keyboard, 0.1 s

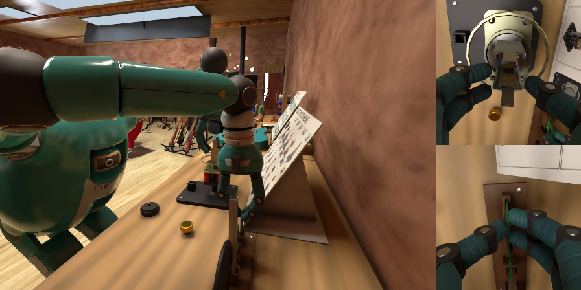R 48 247 388, 5 100 -2, 96 -6 -26, 0, tips 0 -8 145, 12 7 146, -12 7 147. L -8 164 584, 0 100 0, 97 0 -25, 31, tips 0 24 145, 12 -24 146, -12 -24 146. Base. Camera 328, 0 26 97, 100 1 0

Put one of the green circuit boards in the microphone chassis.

L> a5 r14 s1
